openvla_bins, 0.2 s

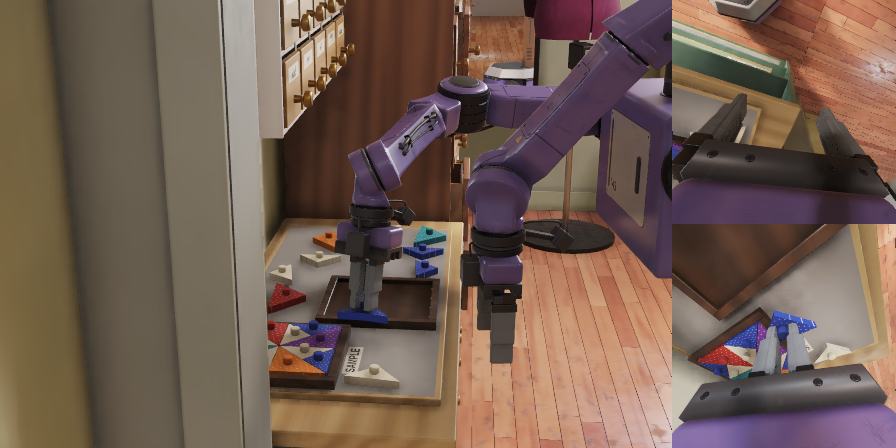R 44 122 1535, -8 99 16, 85 14 -50, 15. L 211 151 1293, 2 95 31, 2 31 -95, 94. Base. Camera 666, -2 -95 -31

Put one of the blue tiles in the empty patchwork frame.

120 119 157 128 115 124 35 128 128 128 128 128 128 255 128 128 128
